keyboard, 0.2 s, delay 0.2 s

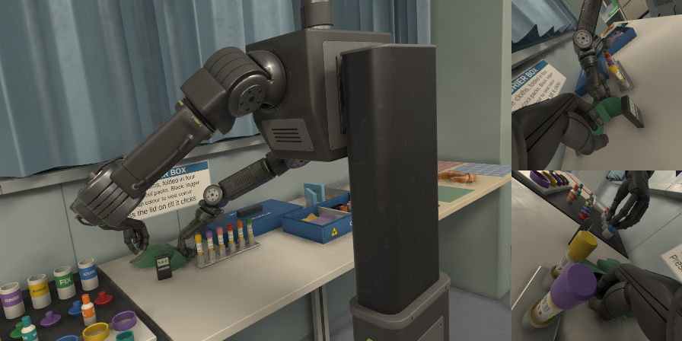R -249 462 1120, -3 100 -1, -96 -3 -28, 0, tips 15 39 100, 17 51 104, 3 52 104, -11 50 102, -24 52 92. L -370 382 1008, 6 99 9, -56 11 -82, 14, tips 13 -26 104, 18 -53 105, 4 -53 105, -10 -53 102, -23 -55 92. Base. Camera 473, -2 19 98, 99 10 0

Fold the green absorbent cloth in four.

R> w1 x1 thumb 0 1 0 index 0 -1 0 middle 0 -1 0 little 0 -1 0
